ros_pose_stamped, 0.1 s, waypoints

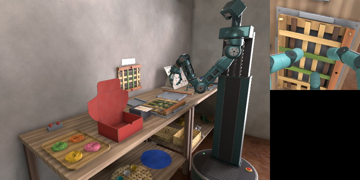R 196 -405 195, -2 -16 -99, 33 93 -16, 45, tips 0 -31 153, 27 15 153, -27 16 153. Base. Camera 1531 289 492, -74 -63 -23, -64 77 -3
pose: {position: {x: 0.1959, y: -0.4050, z: 0.1951}, orientation: {x: 0.170, y: 0.982, z: -0.081, w: 0.003}}
gripper: {position: 0.0451}
thumb: {thumb_x: 0.0000, thumb_y: -0.0306, thumb_z: 0.1526}
index: {index_x: 0.0268, index_y: 0.0155, index_z: 0.1528}
middle: {middle_x: -0.0269, middle_y: 0.0155, middle_z: 0.1529}
base: {forward: 0.0000, left: 0.0000, turn_left: 0.000}

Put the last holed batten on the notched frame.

pose: {position: {x: 0.1108, y: -0.4388, z: 0.2022}, orientation: {x: 0.295, y: 0.953, z: -0.070, w: -0.006}}
gripper: {position: 0.0452}
index: {index_x: 0.0269, index_y: 0.0151, index_z: 0.1529}
middle: {middle_x: -0.0268, middle_y: 0.0153, middle_z: 0.1530}
